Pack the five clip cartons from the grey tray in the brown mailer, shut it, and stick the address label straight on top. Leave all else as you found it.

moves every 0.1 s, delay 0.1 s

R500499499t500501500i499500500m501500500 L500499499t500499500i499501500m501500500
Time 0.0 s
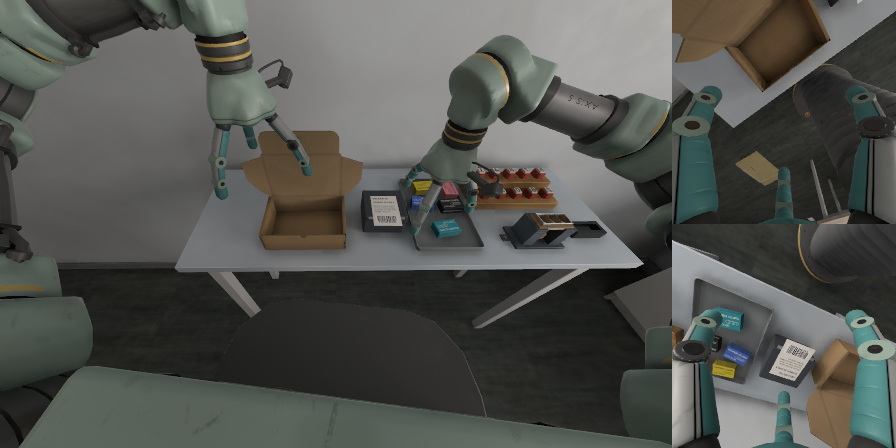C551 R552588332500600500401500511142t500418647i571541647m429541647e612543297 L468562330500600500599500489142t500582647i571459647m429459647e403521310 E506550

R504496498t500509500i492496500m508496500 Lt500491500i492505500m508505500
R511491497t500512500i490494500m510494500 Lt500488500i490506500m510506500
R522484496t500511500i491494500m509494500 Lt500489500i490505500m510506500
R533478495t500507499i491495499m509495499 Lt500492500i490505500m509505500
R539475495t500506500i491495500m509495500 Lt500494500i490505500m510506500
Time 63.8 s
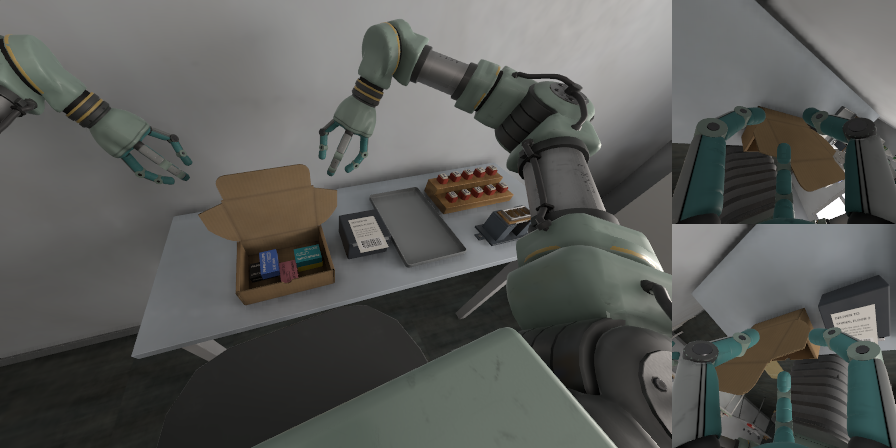C548 R500578366459590486572522434064t500460647i535520646m465520646e581540335 L410579357542589516517475595050t500533647i529484647m472484647e387542278 E480548

hold
R499499501501499501500
hold
hold
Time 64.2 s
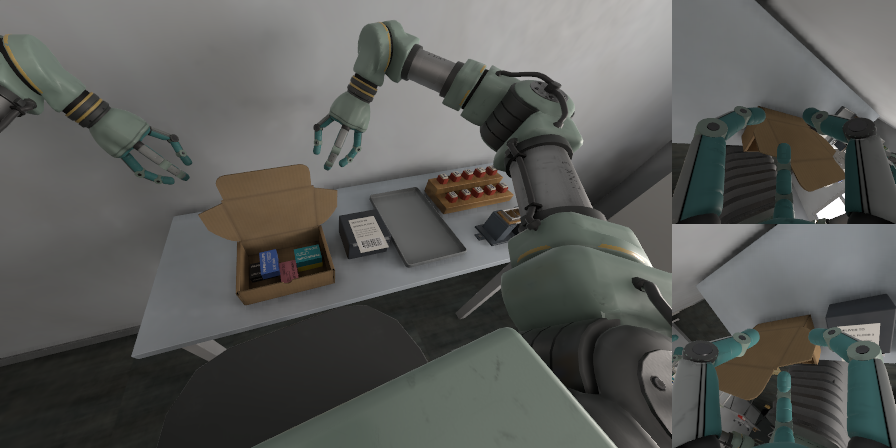C548 R497578371457589484575525439064t500460647i535520646m465520646e576540336 L410578357542589516517475595050t500533647i529484647m472484647e387542278 E480548

hold
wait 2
R499498498
hold
hold
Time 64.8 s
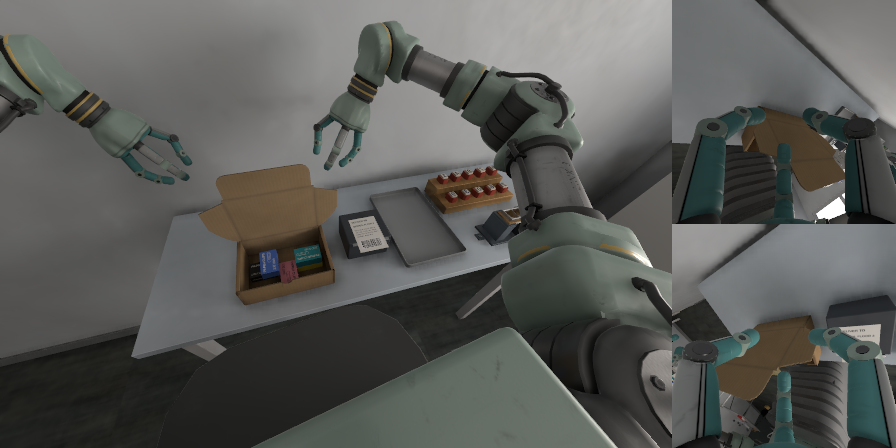C548 R497578371457589484575525439064t500460647i535520646m465520646e576540336 L410578357542589516517475595050t500533647i529484647m472484647e387542278 E480548

B496502498
B485506492
B470513484
B457518478
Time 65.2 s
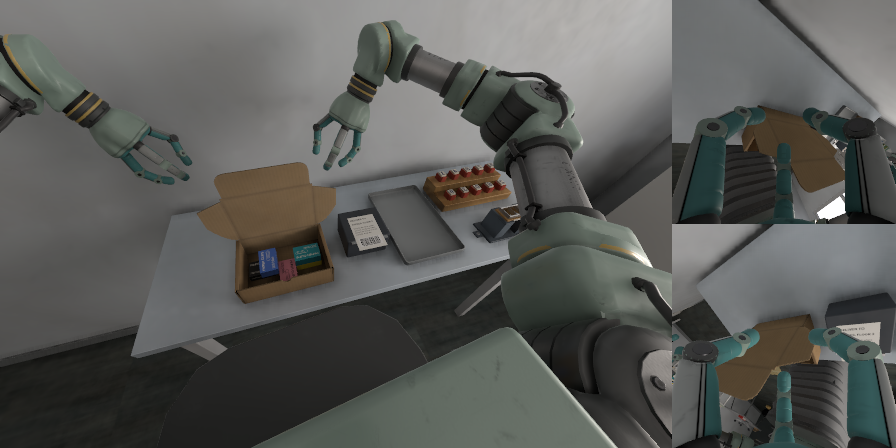C549 R497579369457589483575525439064t500460647i535520646m465520646e577540333 L410579356542589515517476595050t500533647i529484647m472484647e387542275 E480548

B451521475
B453519477
B464515481
B480508489
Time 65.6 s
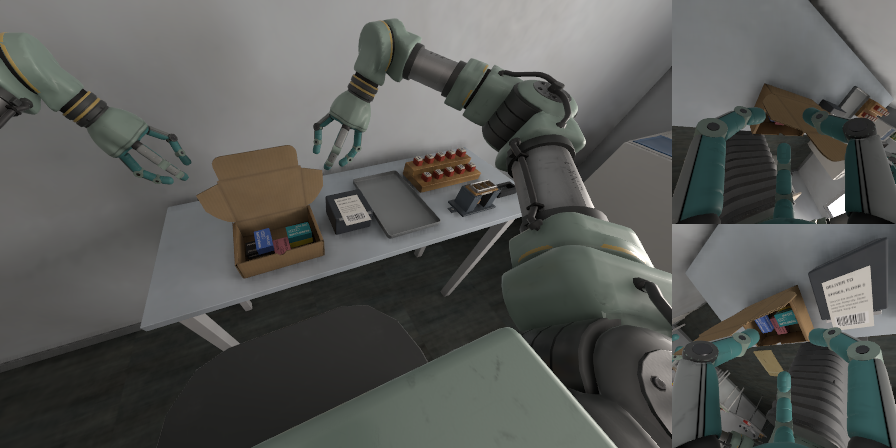C548 R497577371457589485575526440064t500460647i535520646m465520646e576540341 L410577357542589517517474595050t500533647i529484647m472484647e386543281 E480548

hold
hold
hold
hold
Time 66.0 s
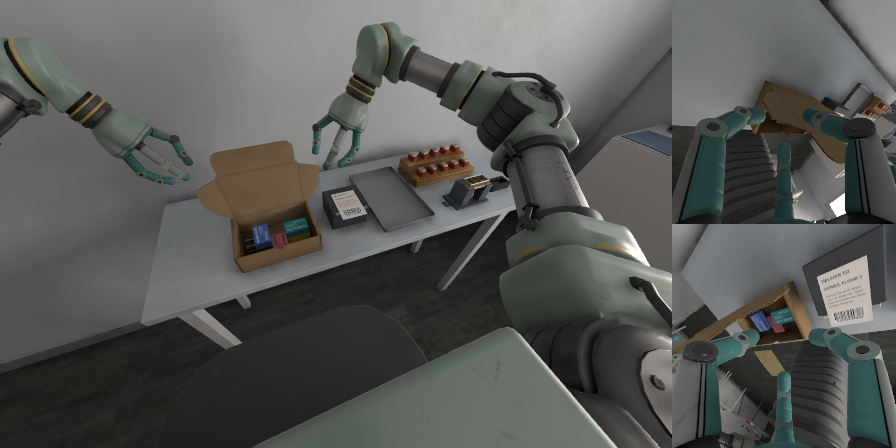C549 R497579371457589483575525439064t500460647i535520646m465520646e575540336 L410580358542589515517476595050t500533647i529484647m472484647e389543278 E480548

hold
hold
hold
hold
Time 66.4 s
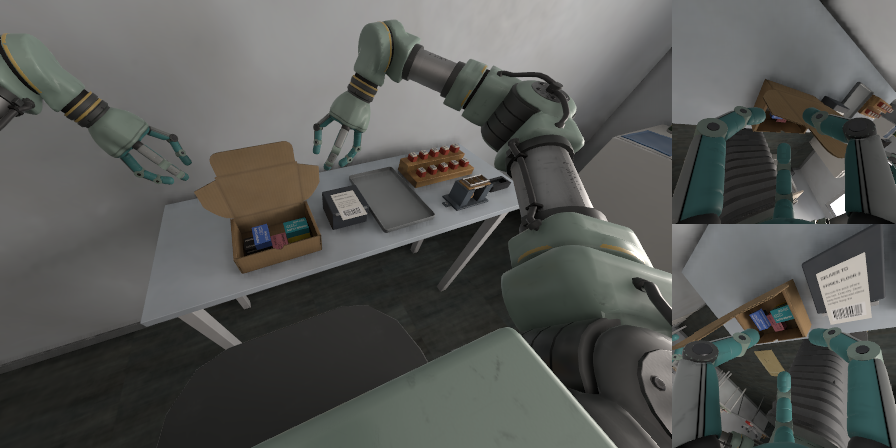C548 R497578371457589484575526439064t500460647i535520646m465520646e577540337 L410578357542589516517474595050t500533647i529484647m472484647e387543279 E480548

hold
hold
hold
hold
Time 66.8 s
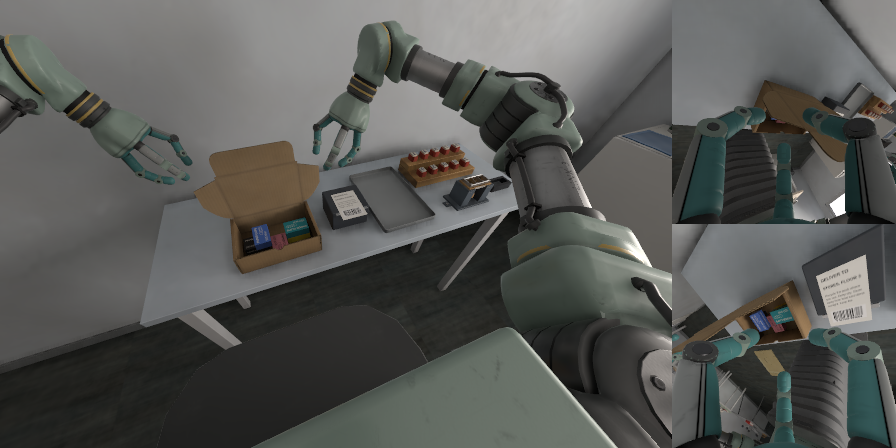C549 R497578370457589484575525439064t500460647i535520646m465520646e576540336 L410579357542589516517475595050t500533647i529484647m472484647e387542278 E480548

R499498499t500501500i499500500
R495499505t500505500i496498500m504498501 L504499499
R489499512 L508499500
R481499521t500505500i496498500m504498500 L511499501
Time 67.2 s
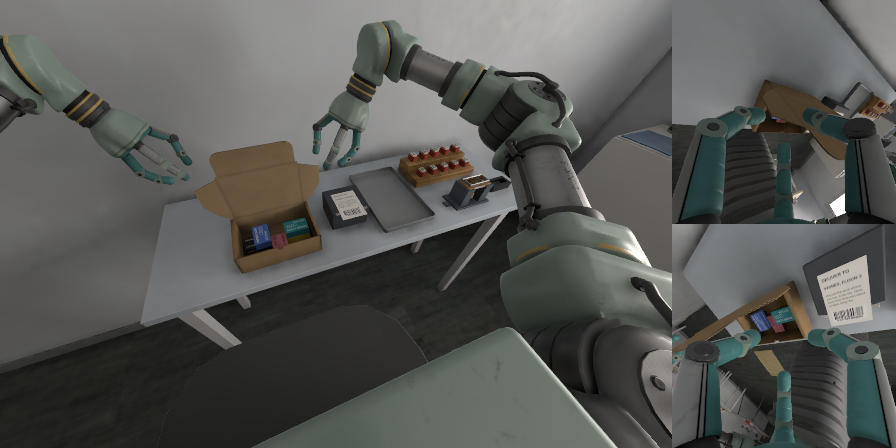C548 R496578372457589484575525439058t500464647i532519646m468519647e574540337 L411578357542589516517475595050t500533647i529484647m472484647e388543279 E480548

R475499528t500501500i499500500m501499500 L511499501
R474499530t500505499i495497499m506497499 L511498501
R475500526t500502500i498498500m502498500 L511500501
R476506514t500503499i497498499m504498499 L516506503
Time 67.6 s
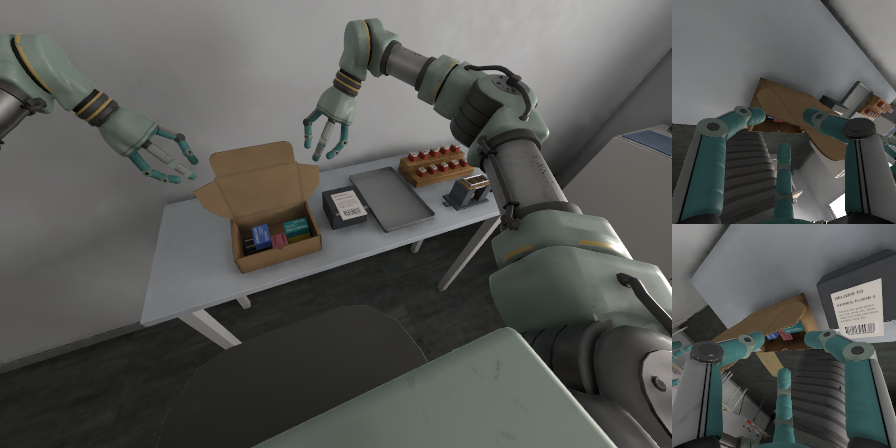C548 R489578381457589483575525439051t500467646i529517646m471517646e564539339 L414578358542589516517475595050t500533647i529484647m472484647e388543279 E480548

R476515502t500499500i500500501m499500500 L521515504
R477522494m499500500 L524521506
R478523491501501500500 L524523506
R482520491500502499500 L519520505500499499500
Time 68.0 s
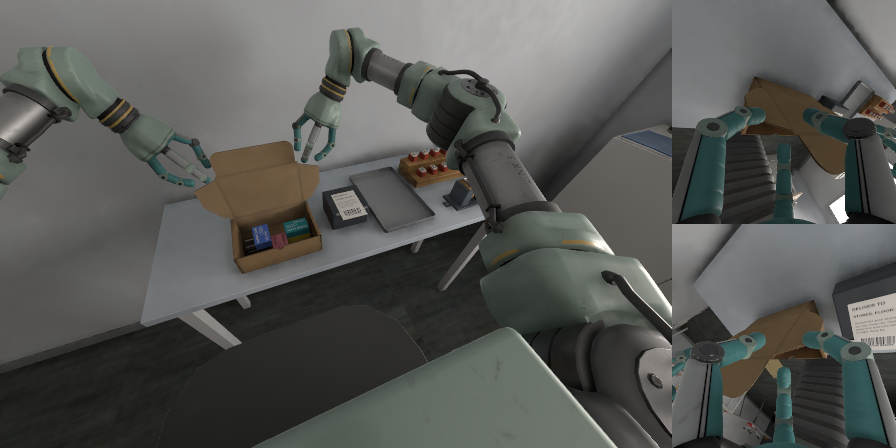C548 R481583383457589484575525439050t500467646i529516647m472516646e554540340 L420583360542589516517475595050t500533647i529484647m472484647e390546281 E480548

R487515493499504499500 L514516503499496499500
R494509495496508498500 L507509501496492498500
R499504497494513498500 L503504499494487498500
R502500498492517497500 L500500497492483497500
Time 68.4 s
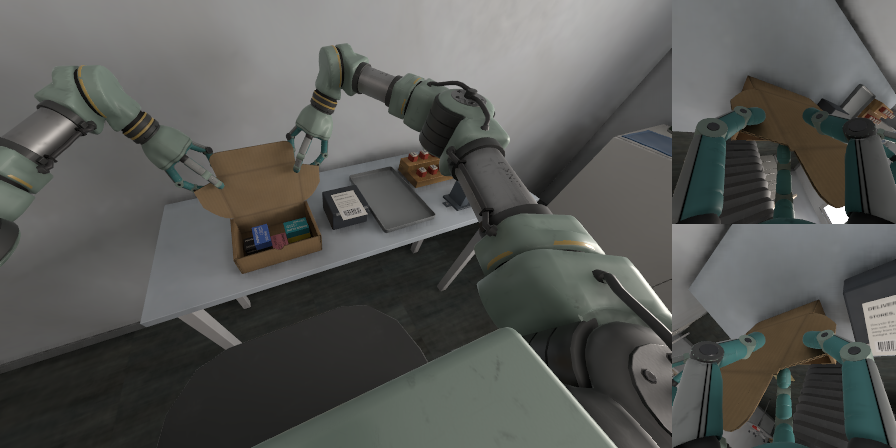C548 R477589381458589484571521433050t500467646i529516647m471516646e552544340 L424589361543589516510478597050t500533647i529484647m472484647e392550283 E480548

R503499499492519497500 L499499496491481497500
R503499498491520497500 L498499496491480496500
R503499498491520497500 L499499496491480496500
R504499496490520497500 L499499495490480496500
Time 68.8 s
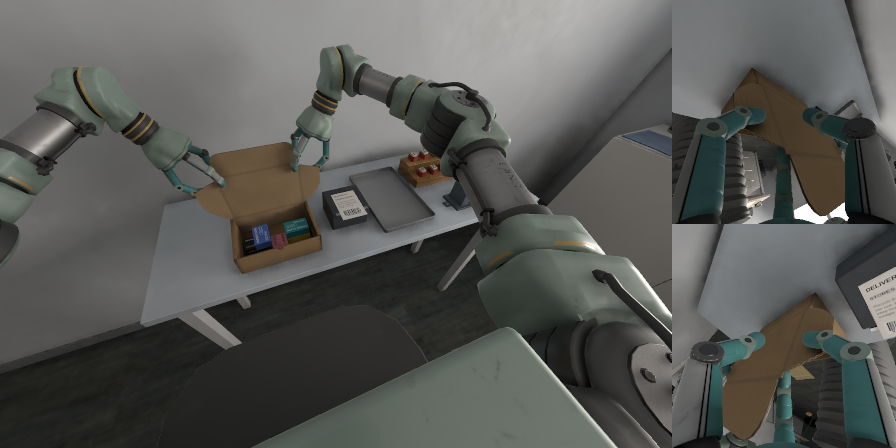C548 R477589381458589484557513419050t500467646i529516647m471517646e553544340 L424589361543589516491487599050t500533647i529484647m471483647e391550282 E480548

R504499495490520496500i499501499 L500499494490480497500
R503500494490520496500 L501500494490480497500
R502500494491519496500m501498500 L502500494490481497500i499498500m500502500
R500500491492515496500i499503500 L505500493491485497500i498497500m500503500
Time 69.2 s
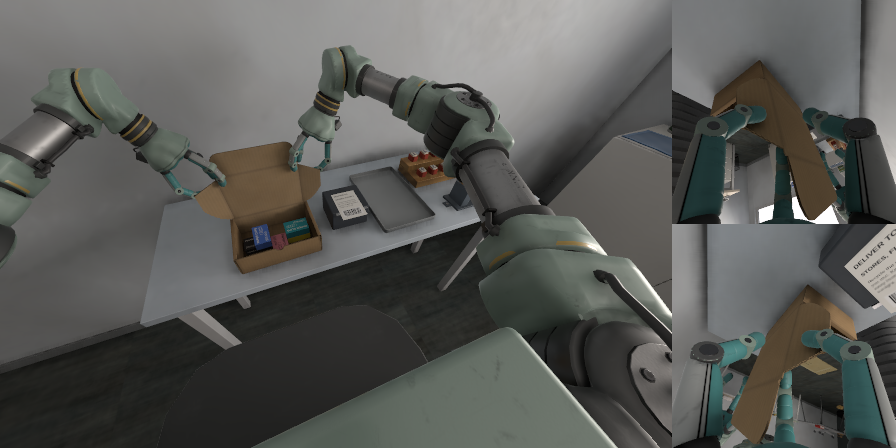C548 R479589380458589484538501407050t500467646i529514646m471518646e554545340 L424589360542589516468498595051t500533647i530486647m472481647e390551281 E480548

R497499487493511496500 L510499492493489498500i498496500
R492499483495507497500i498504500m499497500 L517498492495494499500m499504500
R488498480496503498500 L522498492496497500500i497496500
R486498478500501500500 L525498492500499500500
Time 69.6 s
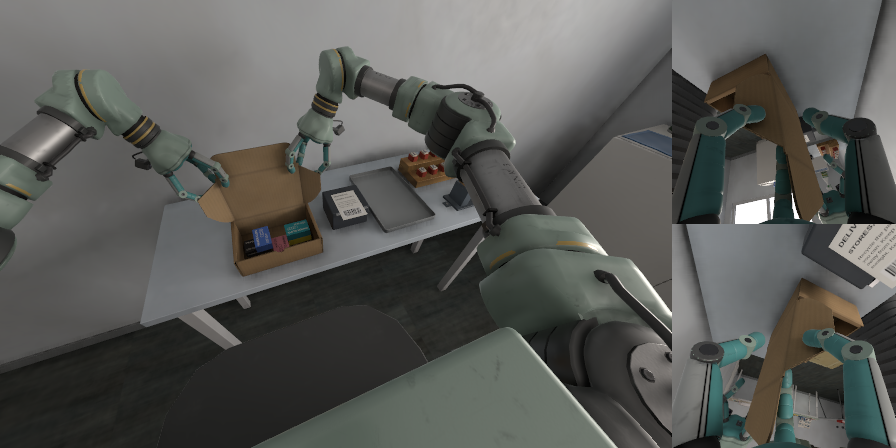C548 R478589377459590483526493404051t500467646i531515646m473518646e555545340 L426590358542589514457506590051t500533647i531485647m472482647e390552281 E480548

R488499477503500503500i495504500m498496500 L525499491504500500500i495495500
R494501475508500506500 L521501486510500500500m498504500
R500504473511500509500i491504500m498497501 L517504480514500500500i491495499m498503499e479528479
R505506473514499512500i490504500 L513507476518500500500i490496499e474536471
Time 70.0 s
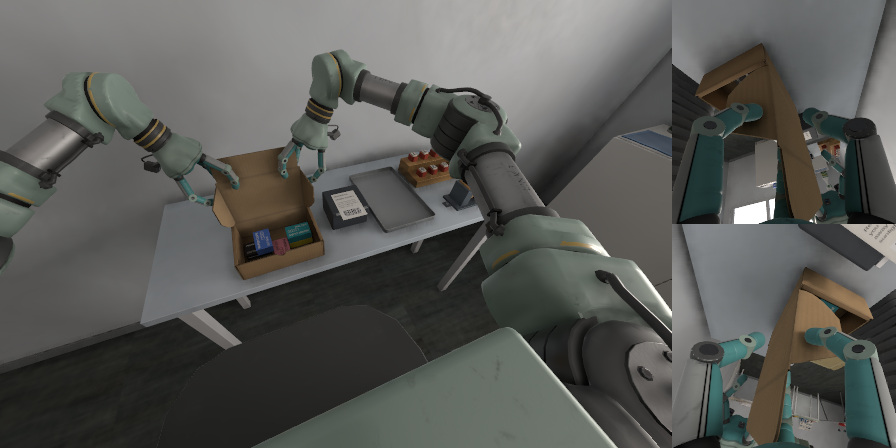C548 R475590369456589488526500403052t500467646i532517647m471515647e561547340 L433590354541589520457500590053t500533647i533483647m471485647e386556278 E480548

R508508472515499513500i491503500 L511508474520501500500i490497499
R509510473516499513500i492503499m500499500 L510510474521501500500i492498499
R509512474516499513500i493502499m501501499 L510512474521502501500i493498499
R509514475516498513500 L509514474521502501500i494499499m501499501
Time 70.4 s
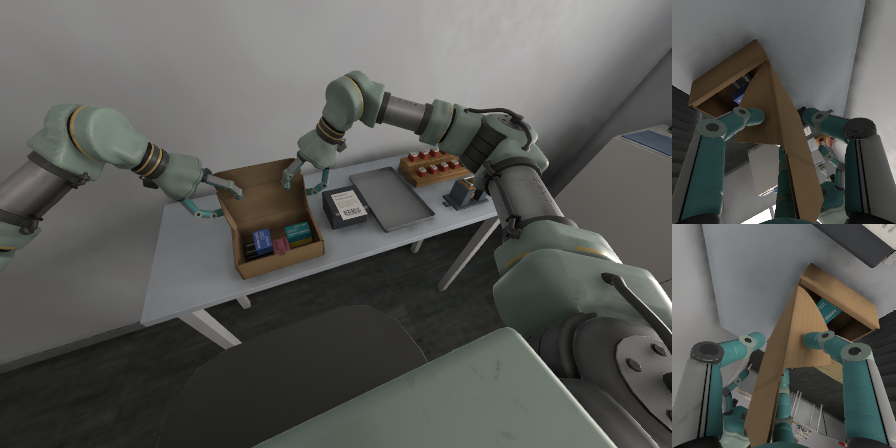C548 R477593362444583503525521405050t500467646i527519647m471515647e576554337 L436593347541582539458479588050t500533647i527482646m470486646e377567267 E480548

R510515476516497513500 L508515475521502501500m501498501
R510517478516497513500m500501500 L507517477520503501500
R510518479516497513500i498500500 L506518478520503501500i498500500
R509520481516497512500i499500500 L505520480520503502500i499500500
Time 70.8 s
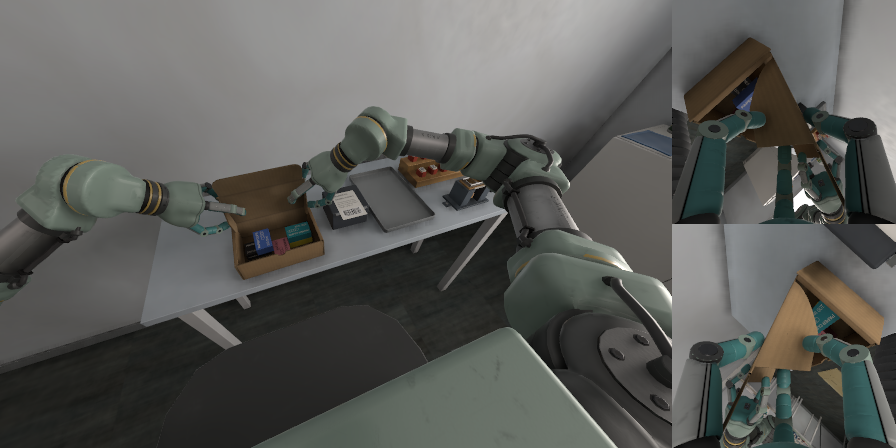C548 R480598355433572516524541412049t500466646i524519646m471516646e588563332 L438598340541572556461459582049t500534647i524481646m471484647e372578255 E480548

R508521482516497512500t500502500i500499500 L505521481520503502500i500501500
R507522484516496511500i501499500 L504522483520504502500i501501500
R506522486515496510500i502499500 L504522485518504502500t500499499i502501500
R505519489513497509500t500502500i502499500 L503518489515503501500i502501500
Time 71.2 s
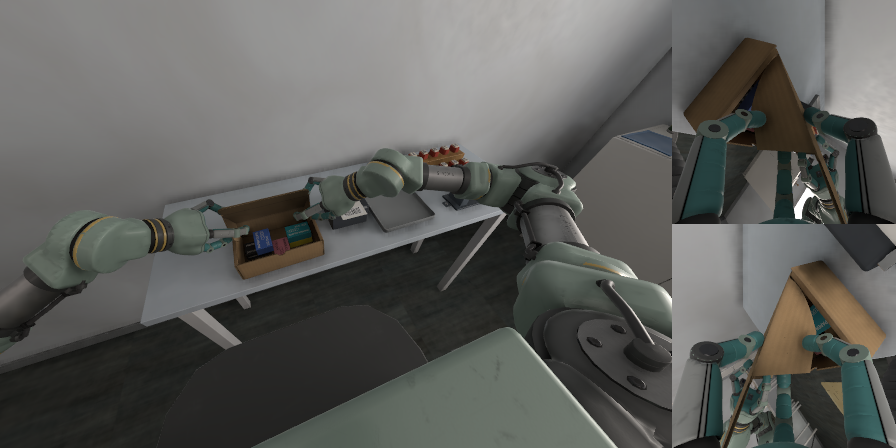C548 R482605351423559525520559422049t500466647i526518646m471516646e597573326 L440605335542559569465440572050t500534647i526482646m471484647e370589243 E480548

R503514492510498507500i502498500 L502514492512502501500t500498499i502501500
R502508495t500502500i502498500 L501508495t500498500
R501504498503499502500 Li501501500
hold
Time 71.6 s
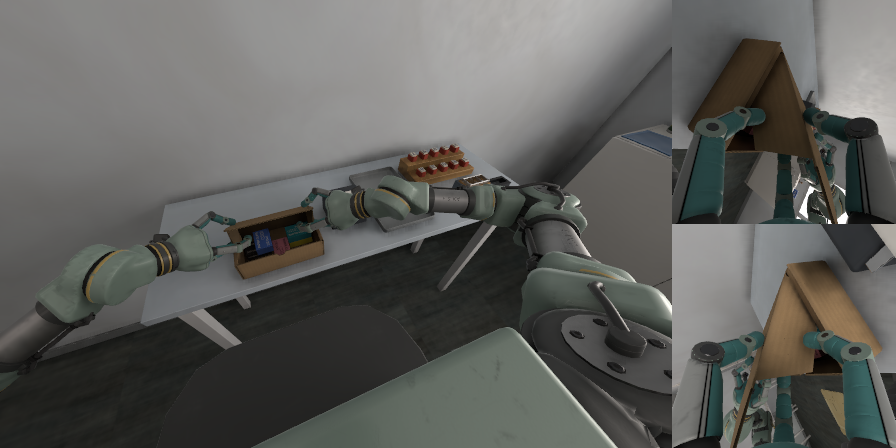C548 R483608349419552528518567428050t500467647i529517647m471516646e600579323 L440609333543552574467433566050t500533646i529483646m471484647e370594237 E480548

Rt500502500
Li500501501
hold
R500500498t500493499i507504500m493504500 L501500499501501500500
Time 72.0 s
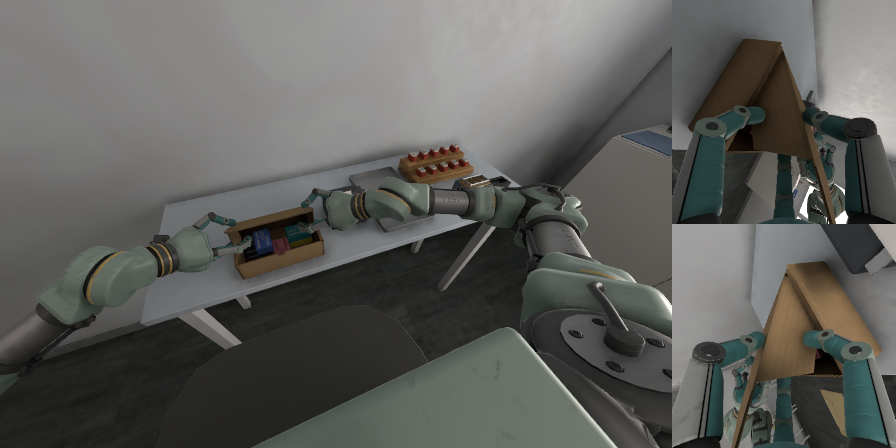C548 R483609349419552528518567428050t500467647i530516647m471516646e600579323 L440609333543552574467433566051t500533647i530484647m471484647e371594237 E480548

R500501498501500500500t500482499i516510500m486509500 L501502498502501501500
R503498497t500473499i525516499m480512500 Li498500500
R508489497500500500500t500473500i531520497m477514500 L501502498
R519485499497500499500t500482500i531520496m482510500
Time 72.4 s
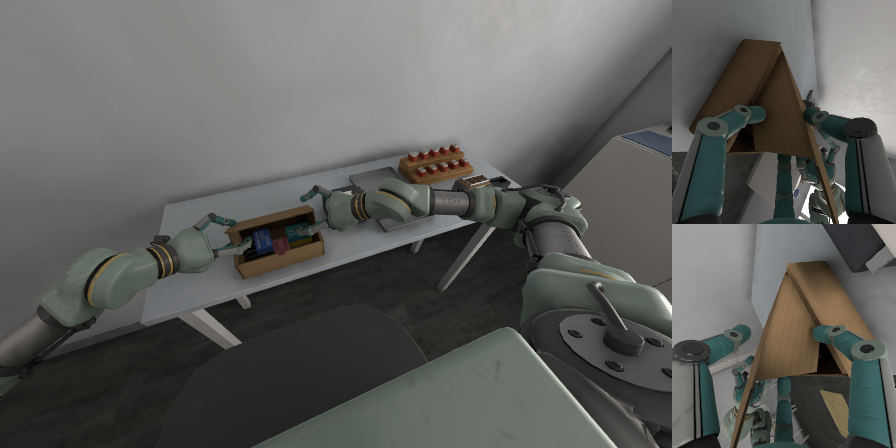C548 R483608349419551529518568429087t500445647i543523647m456526647e600579322 L440609333543551575468431565051t500534647i530485647m471484647e371594237 E480548

R532484502494500498500i525518495
R540483508492499497500i501501500 Li498499499
R545485516490498496500i492495503 Li498498499
R536480527491495495500i491494503
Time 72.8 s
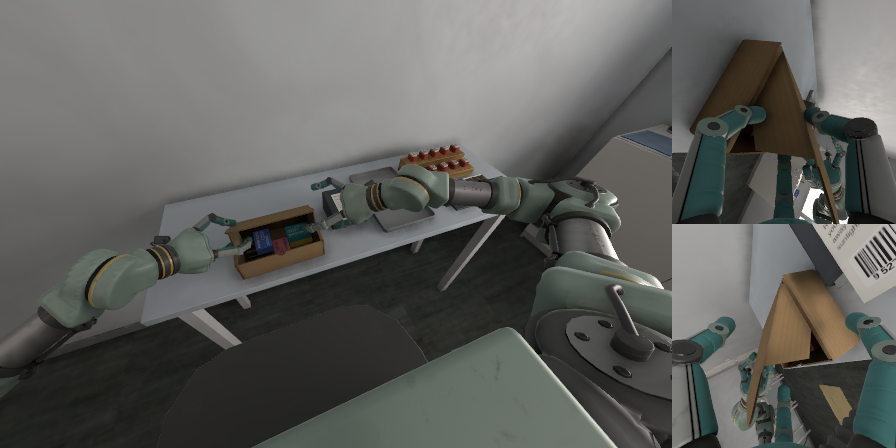C548 R495604351421556524521561424124t500432647i565538645m442533647e610570318 L440609333543551575468431565051t500534647i529484647m471484647e371594236 E480548

R517472538492489495500i494496502
R493468541493484495500 L501500499t500497500
R471471537493479495500 Li498499500
R457482527494479496500 Lt500497499
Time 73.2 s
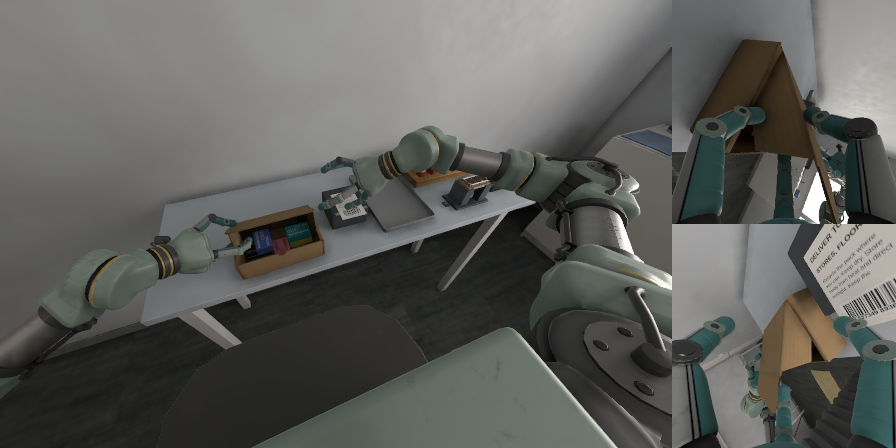C548 R497596363422563507535553423120t500432647i559534647m441534647e603563324 L440609333543551575468431565051t500534647i529483646m471484647e370595236 E480548

R449494515495480496500e433493539 Lt500497499i498499500
R446503507496482496500 Lt500497499
R446509502497484496500
R446511501497485496500
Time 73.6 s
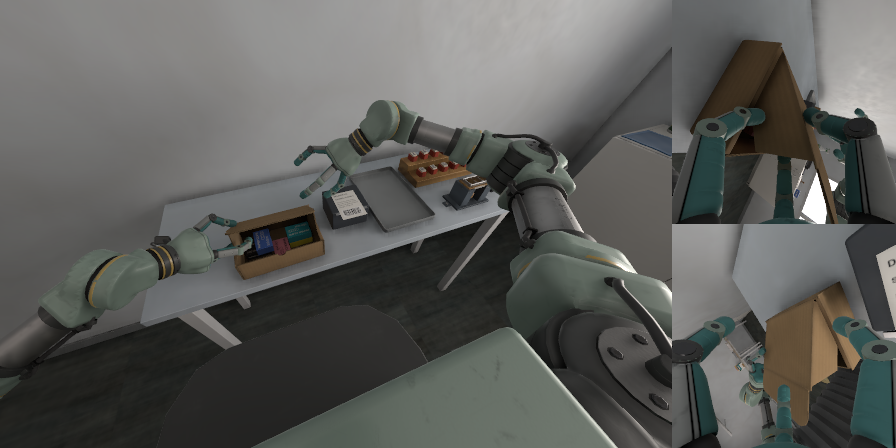C548 R480595367426566486554546430120t500432647i559534647m441534647e582561335 L440609333543551575468431565050t500533647i528483646m471484647e371594236 E480548

R446512501497485496500 Li499500500
R446512501496485496500
R446512501496485496500
R450513498497487497500 Lt500497499
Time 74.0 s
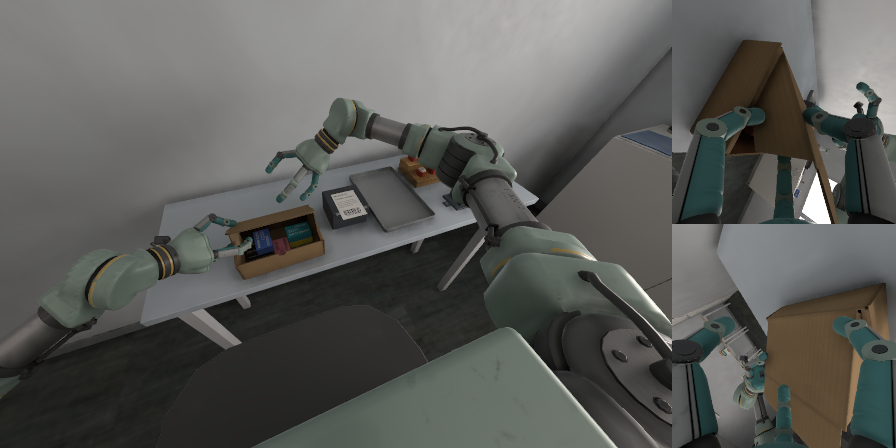C548 R465599367432568473566541437120t500432647i559534647m441534647e565561340 L440609332543551575468431565050t500533647i528483646m471484647e371594236 E480548

R456516494498490498500
R466519490499494499500
R474521487
R483519486 L500494497i499501500
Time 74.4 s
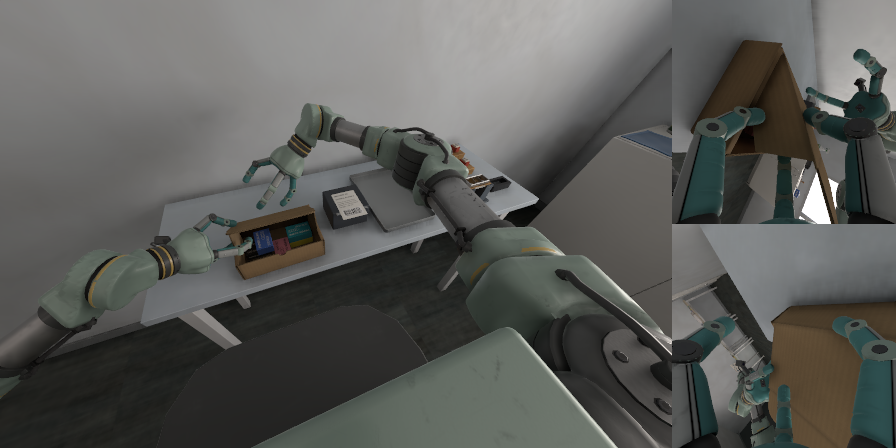C548 R451605365437569463574538444120t500432647i559534647m441534647e543562340 L441609332543551575468431565050t500533647i528483646m471484647e371594236 E480548

R491516487 L496487492499500499500
R497511489 L486481486496499498500
L474480480493499497500
L466482475490500497500t500499500i501500500
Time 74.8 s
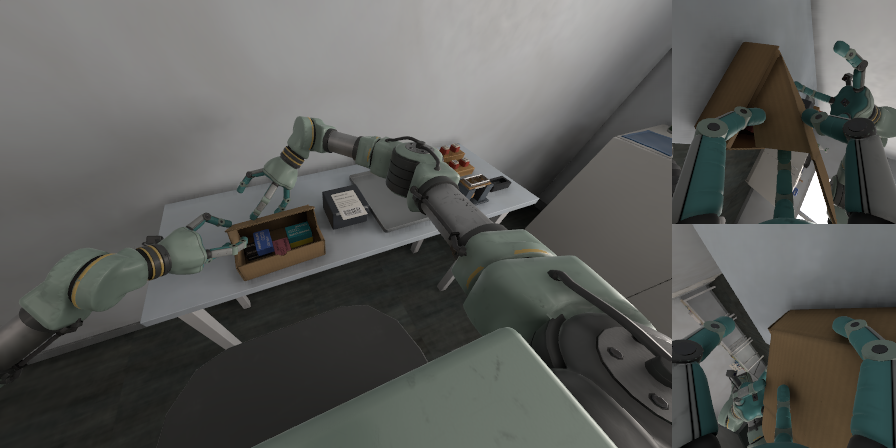C548 R447610362437569463574538444120t500432647i559534647m441532647e540566340 L437605329543553573466435568048t500531646i528484646m471484647e368590233 E480548

R501500497m500503500 L464484471487500498500t500502501
L475483469483500500500e484462484
L494480467480500503500
Rm500504500 L512477466478500505500t500501500
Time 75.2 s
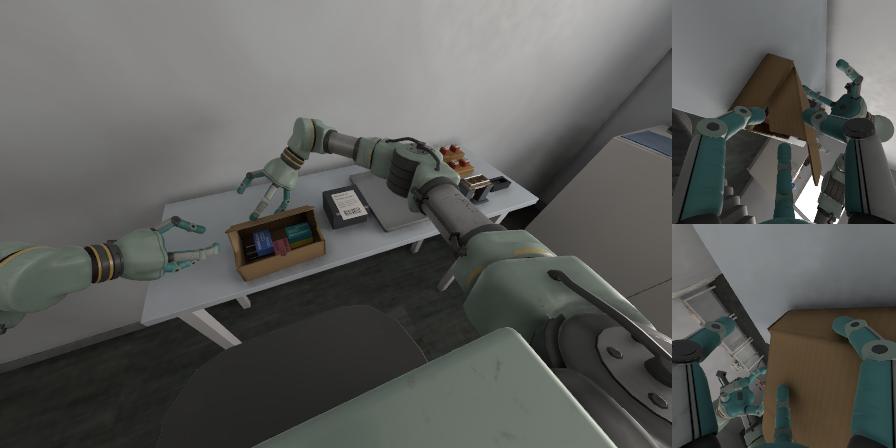C548 R447610361437569463574538444120t500432647i559534647m441532647e541566340 L428601319544564563465447578050t500532647i529484647m471484647e363578226 E480548

Rm500504499 L522476465476500507500
L525475466476500507500
Rm501505499 L526475468476500508500
L528476473476500508500
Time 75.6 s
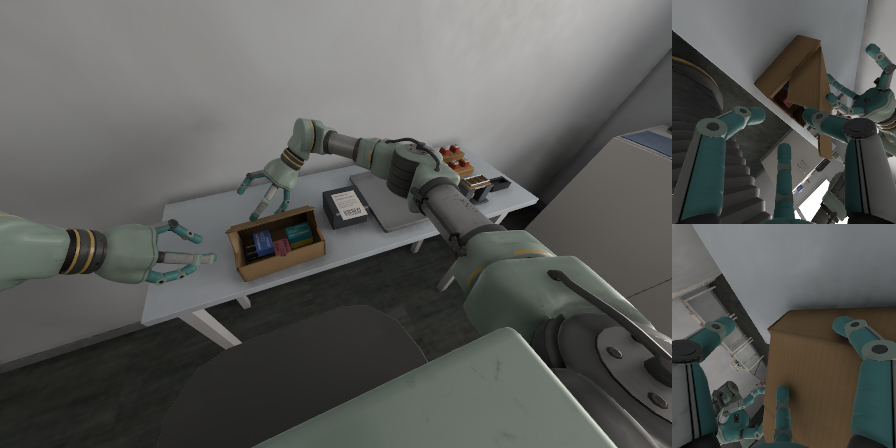C548 R447611361437569463574538444120t500432647i559534647m440532646e540566340 L434594308538582544469467589050t500533647i529484647m471484647e363568237 E480548

L530477480476500508500
Rm502506500 L533479488475500507500
L536480497475500507500
L539482505476500507500
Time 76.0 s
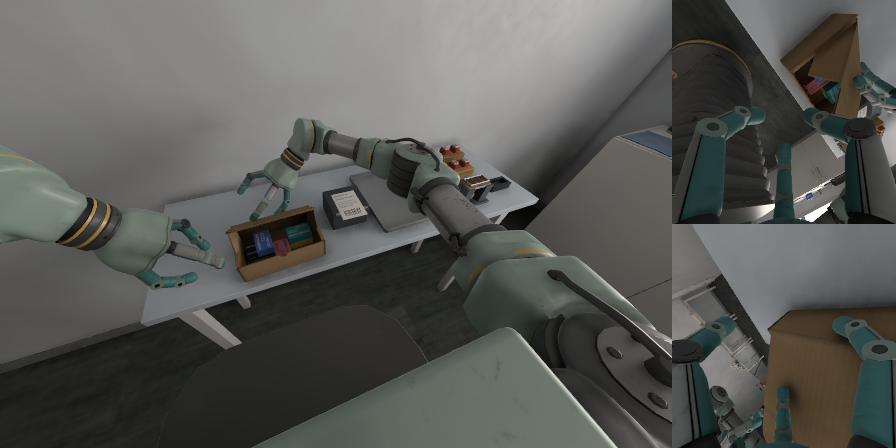C548 R447611361437569463574537444120t500432647i559534647m440533646e540566340 L444587302531593519470490595050t500533647i529484647m471484647e370557257 E480548

L542483512476500507500
L544484516476500507500
Rm502506500 L545484518476500507500
L544484519477500508500
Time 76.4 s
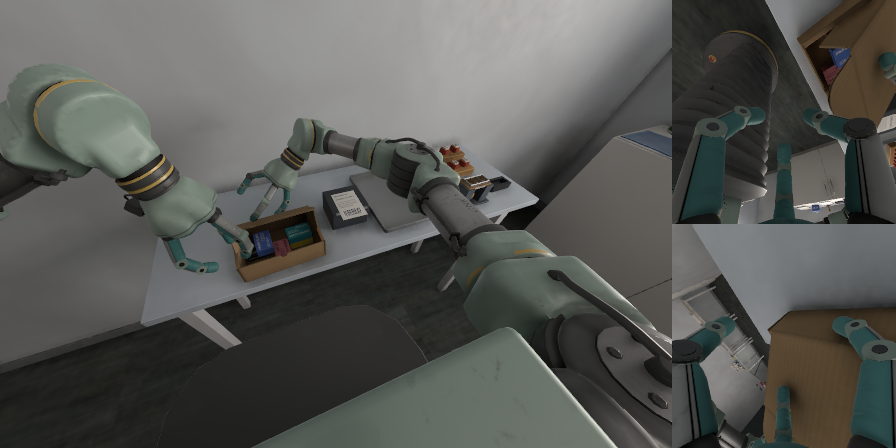C548 R447611361437569463574537444120t500432647i559534647m440534646e540566339 L455583305524597496470511595050t500533647i529484647m471484647e381549273 E480548

Rm503505501 L544484519477500507500
L543489519479500507500
L542497517483500505500
L534509515488500504500
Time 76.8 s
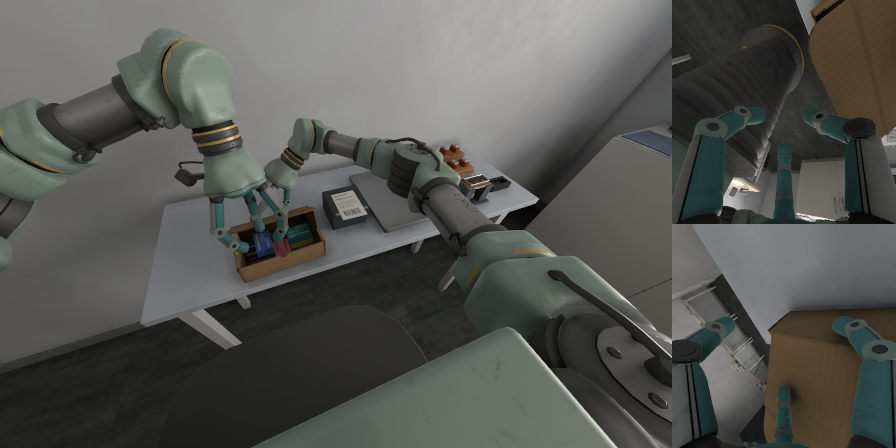C548 R447611361437568463574537444121t500432647i559534647m440534647e540566339 L471579311515594469468535588050t500533647i529484647m471484647e406539291 E480548

Rm504505500 L521521511
L509529505
Rm504504499 L503532497502500500500
L502531492505500501500
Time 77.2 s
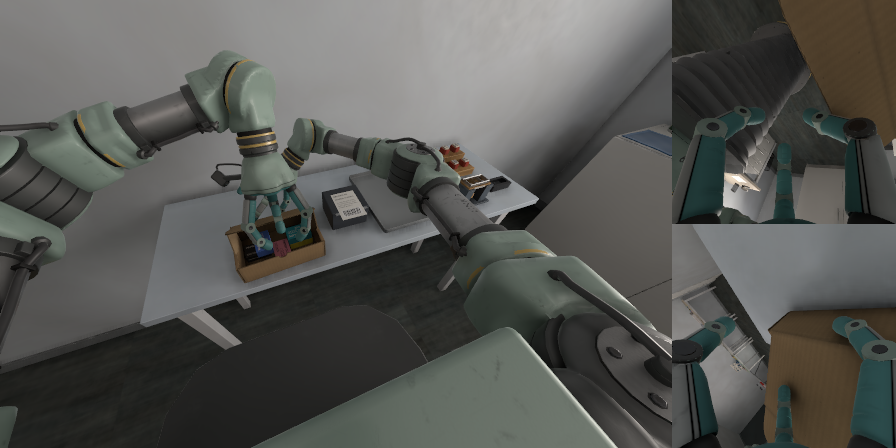C548 R447610361437568463574538444120t500432647i559534647m441535647e540566339 L476585314513592463468539586050t500533647i529484647m471484647e412541295 E480548

Rm502503499 L502530490508499502500
L502531491510499503500t500503501
Rm498498500 L501533493513499505500t500504501
Rm497496500 L500533497515500506500t500505501
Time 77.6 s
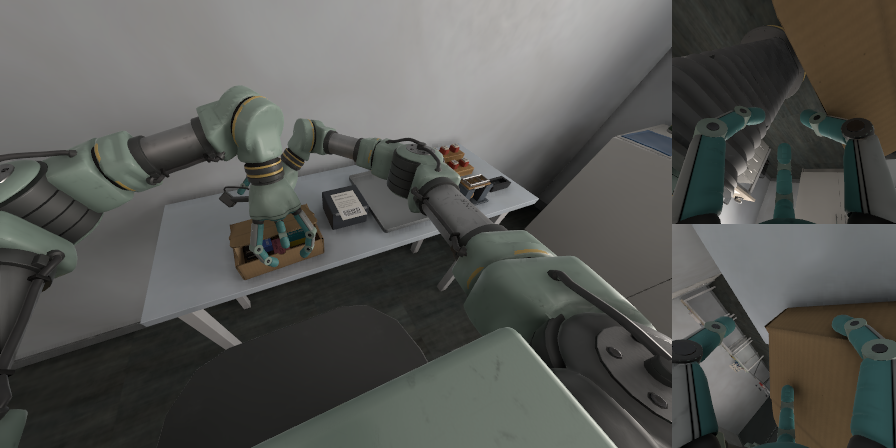C548 R447611361437569464574538444120t500432647i560532647m444538646e540566340 L477595312511595471466531589048t500529646i529484647m471484647e410548295 E480548

Ri498503499 L498534502517500507500t500507501
Re497501499 L496532509518500506500t500508501e497516499
Ri496505500 L494531514519500506500t500509502
Ri493507501 L493527519518500506500t500512503
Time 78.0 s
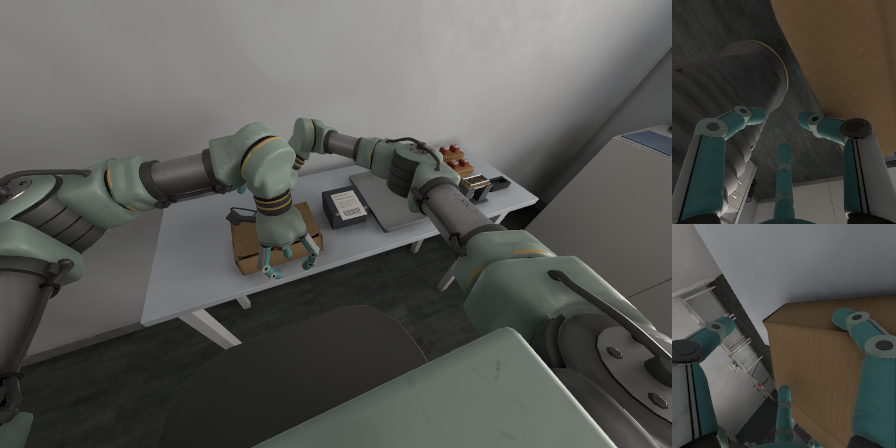C548 R447611362437569464574540446123t500432647i567525645m442534646e540566340 L477607313503600492465509593045t500525644i529484647m471484647e409554295 E480548

Ri490510502 L492521521515500505500t500515503
Ri486512503 L493515519511499504500t500519504
Ri484514503 L494508513t500520503
Ri485511502 Lt500515502
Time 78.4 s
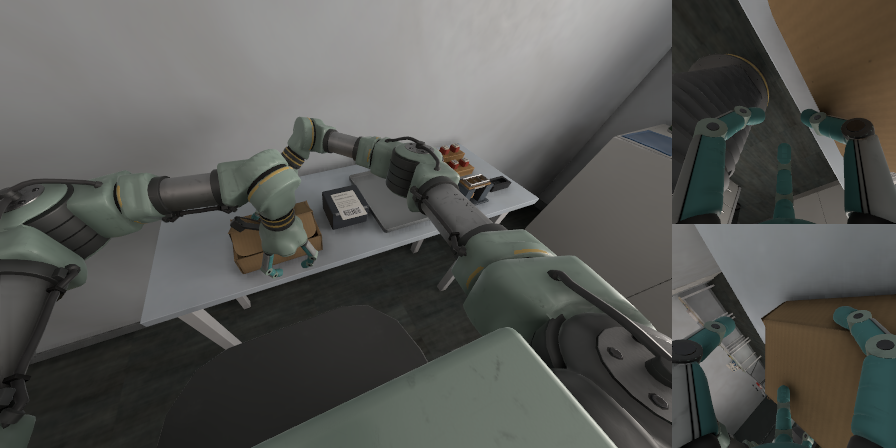C548 R447610362437569463575539446123t500432647i564529646m439533646e540566339 L475613318497600506465494593051t500534647i529484647m471484647e409556294 E480548

Ri487510501m502501501
Ri487510501m503502501 L499498501t500508501
Ri488509500m504502501 Lt500505500
Rm505502501 Lt500503500
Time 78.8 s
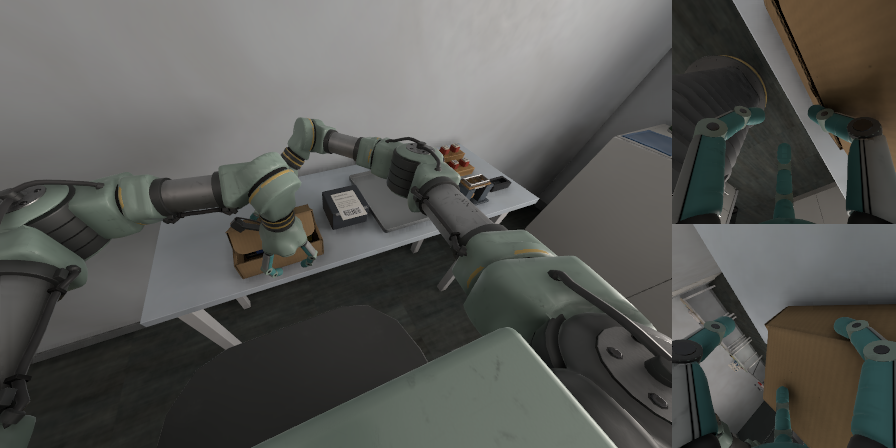C548 R447611361437569463574539445122t500432647i557538647m439533646e540566339 L474614319497600506464493593055t500540648i529484647m471484647e409556294 E480548

Rm505502501 Lt500501500
Ri492504500 Lt500501500
Lt500500501
Ri494500501 Lt500500501
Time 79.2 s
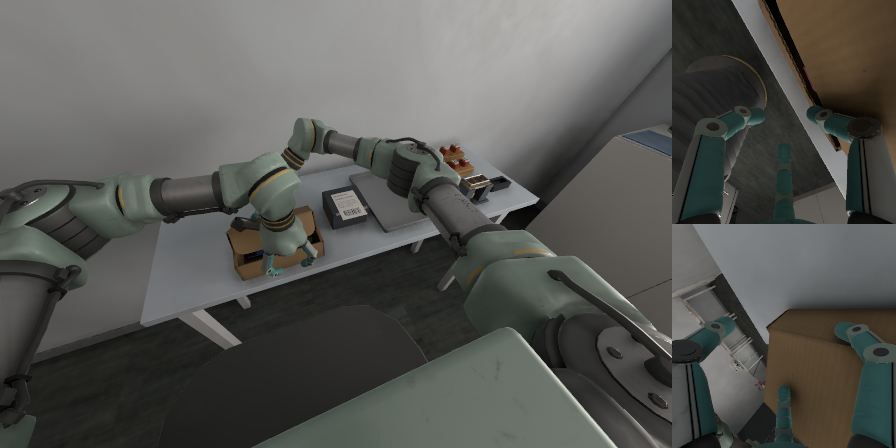C548 R447611361437569463574538445120t500432647i555540646m441534647e540566339 L474614319497600506464493593053t500537647i529484647m471484647e409556294 E480548

Ri495499501m503501500 Lt500500501
Ri496498501 Lt500500499
Ri497498501m502501500 L500498499
Ri496500500 L502494491501500500500t500501500
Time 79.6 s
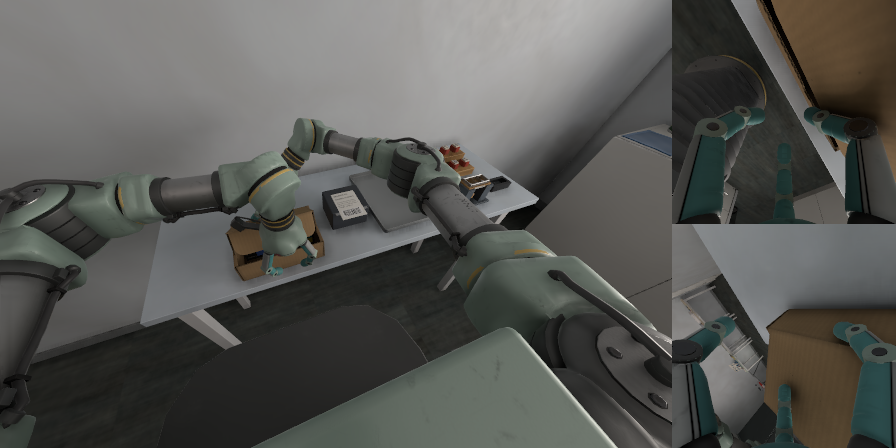C548 R447611361437569463574538445118t500432647i555538647m443534647e540566339 L474613319497600507464493593051t500534646i529484647m471484647e409556294 E480548

Ri497500500m500501500 L506487482503500501500t500501501
Ri498500500 L509475475504500501500
Ri499500500 L510463473505500502500
Ri500499500m499501500 L506454482505500502500
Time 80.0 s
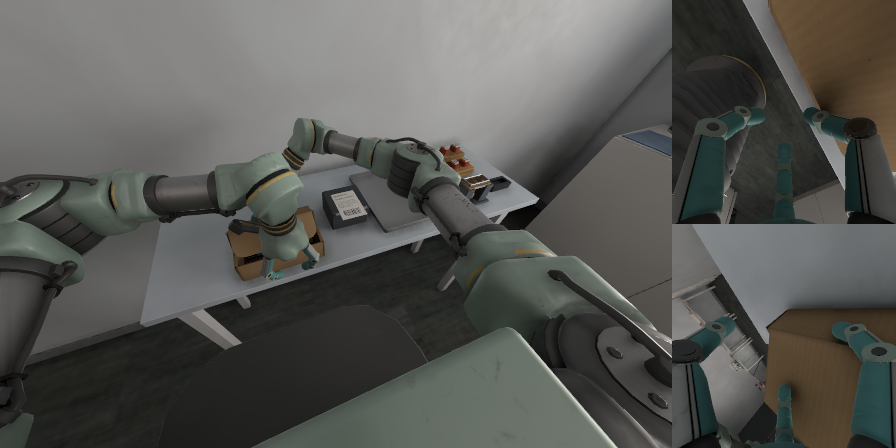C548 R447611361437569463574538445118t500432647i554537647m443534647e540566339 L476607313496599510464489593051t500534647i529484647m471484647e410551294 E480548

Ri501499500 L502450493504501502500
Ri501499500 L497464508504500501500t500499500
Ri503498500m498500500 L493484517504500501500t500499499
Ri503498500 L493508517505500502500
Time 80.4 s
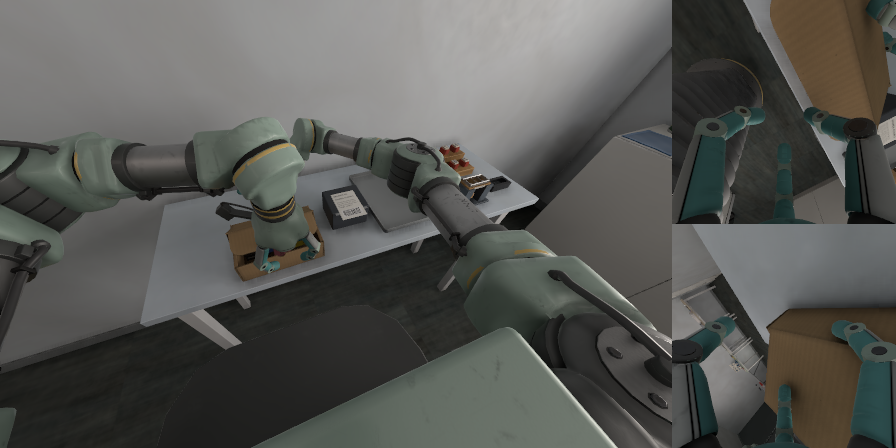C548 R447611361437569463574538444118t500432647i556535647m442534647e540566340 L476595314494599516465483592051t500534647i529484647m471484647e411541294 E480548

Ri503499500 L495523510506500502500
L497531505507500503500
L498532505508500503500
L496530508509500504500
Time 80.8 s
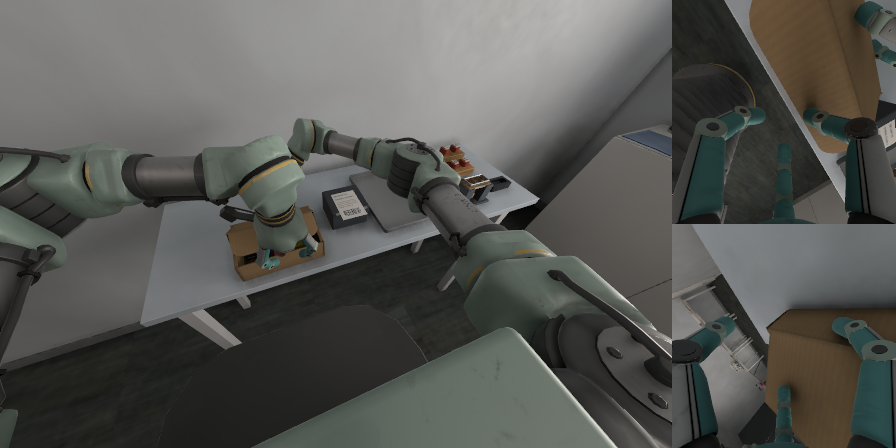C548 R447611361437569463574538444120t500432647i558534647m441534647e540566339 L475603317491597523465476591050t500533646i529484647m471484647e411545294 E480548

L495527512510500504500t500500501
L494523515510500504500
L494520516510500503500t500502501
R501500497504500501500 L495518512510500503500t500503501
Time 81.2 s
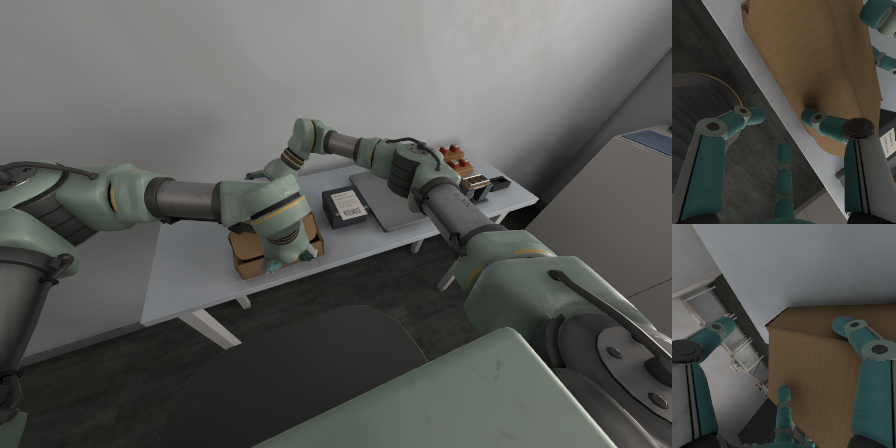C548 R447611361437569463574538444120t500432647i559533647m441534647e540566340 L473612322487593533467464587049t500530646i529484647m471484647e412549295 E480548

R502500494508500503500 L497519506509500503500t500504501e504505502
R503501492513500505500 L499519501508500503500e507501503
R503501492515500506500 L500519499507500503500t500505501e506501503
R503501492516500506500i499502499 L500515498e506500503
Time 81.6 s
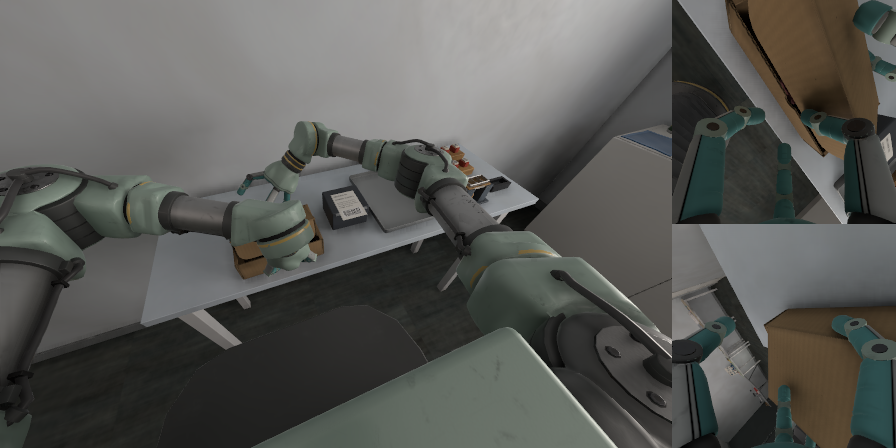C548 R448611360434570472572548450120t500432647i559533647m441534647e547567340 L472618324484589542468455583049t500531646i529484647m471484647e414550296 E480548

R502501493515500506500 L500510498t500506502e504499501
R501501493515500506500i499503499 L500504497e503495501
R501504492515500505500m501501500 L501502495e504493501
R501504492515500505500m501503500 L503496490t500506501e503488501
